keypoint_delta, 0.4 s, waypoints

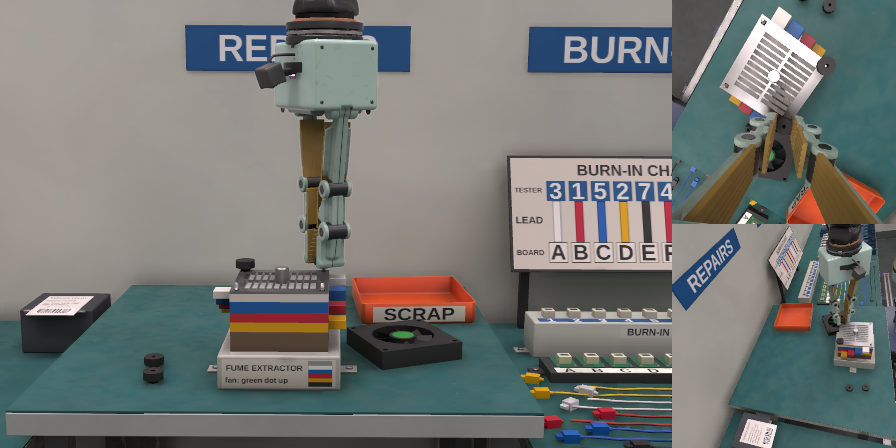R -13 194 987, 0 100 0, -44 0 90, 21. Base. Camera 334, 0 17 99, 100 0 0

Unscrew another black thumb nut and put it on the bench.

R499489500498500504502500496 B500500500
